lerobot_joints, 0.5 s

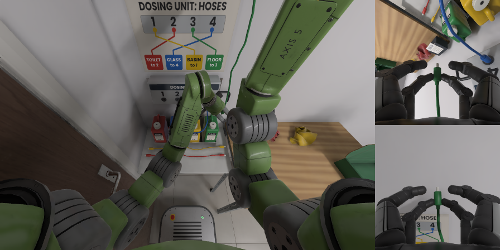R joints -8 41 81 63 145 99 -121, 574 -150 937, 98 6 21, 6 -100 0, 37, tips 18 -27 131, 18 27 131, -18 15 144, -18 -14 144. L joints -33 16 50 79 139 142 19, 518 -155 412, 33 -49 -81, 84 54 1, 37, tips 18 27 131, 18 -26 131, -18 -14 144, -18 14 145. Torso joints 741. Base. Head 0 52. Camera 109 -1 841, 61 0 -79, 0 -100 0
{"right_j1.pos": -8.2, "right_j2.pos": 41.1, "right_j3.pos": 80.7, "right_j4.pos": 62.5, "right_j5.pos": 144.9, "right_j6.pos": 98.8, "right_j7.pos": -120.7, "right_grip.pos": 30, "right_thumb_x.pos": 18.4, "right_thumb_y.pos": -26.8, "right_thumb_z.pos": 130.9, "right_index_x.pos": 18.4, "right_index_y.pos": 26.6, "right_index_z.pos": 130.6, "right_middle_x.pos": -18.4, "right_middle_y.pos": 14.6, "right_middle_z.pos": 144.0, "right_ring_x.pos": -18.4, "right_ring_y.pos": -13.5, "right_ring_z.pos": 143.9, "left_j1.pos": -33.0, "left_j2.pos": 15.7, "left_j3.pos": 49.8, "left_j4.pos": 79.2, "left_j5.pos": 138.9, "left_j6.pos": 141.8, "left_j7.pos": 19.4, "left_grip.pos": 29, "left_thumb_x.pos": 18.4, "left_thumb_y.pos": 26.7, "left_thumb_z.pos": 130.9, "left_index_x.pos": 18.4, "left_index_y.pos": -26.2, "left_index_z.pos": 130.8, "left_middle_x.pos": -18.4, "left_middle_y.pos": -14.1, "left_middle_z.pos": 144.4, "left_ring_x.pos": -18.4, "left_ring_y.pos": 14.1, "left_ring_z.pos": 144.5, "t1.pos": 740.9, "forward.pos": 0.0, "left.pos": 0.0, "turn_left.pos": 0.0, "pan.pos": -0.1, "tilt.pos": 51.9}

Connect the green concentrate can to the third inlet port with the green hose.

{"right_j1.pos": -8.3, "right_j2.pos": 37.3, "right_j3.pos": 79.6, "right_j4.pos": 66.4, "right_j5.pos": 143.1, "right_j6.pos": 97.7, "right_j7.pos": -112.2, "right_grip.pos": 29, "right_thumb_x.pos": 18.4, "right_thumb_y.pos": -26.5, "right_thumb_z.pos": 130.8, "right_index_x.pos": 18.4, "right_index_y.pos": 26.0, "right_index_z.pos": 131.0, "right_middle_x.pos": -18.4, "right_middle_y.pos": -4.0, "right_middle_z.pos": 135.3, "right_ring_x.pos": -18.4, "right_ring_y.pos": 3.7, "right_ring_z.pos": 135.5, "left_j1.pos": -32.4, "left_j2.pos": 14.1, "left_j3.pos": 50.8, "left_j4.pos": 79.2, "left_j5.pos": 137.8, "left_j6.pos": 140.3, "left_j7.pos": 13.5, "left_grip.pos": 29, "left_thumb_x.pos": 18.4, "left_thumb_y.pos": 25.6, "left_thumb_z.pos": 130.8, "left_index_x.pos": 18.4, "left_index_y.pos": -25.7, "left_index_z.pos": 130.9, "left_middle_x.pos": -18.4, "left_middle_y.pos": 3.4, "left_middle_z.pos": 136.8, "left_ring_x.pos": -18.4, "left_ring_y.pos": -3.5, "left_ring_z.pos": 136.9, "t1.pos": 740.8, "forward.pos": -0.1, "left.pos": 0.0, "turn_left.pos": 0.0, "pan.pos": 0.0, "tilt.pos": 51.9}
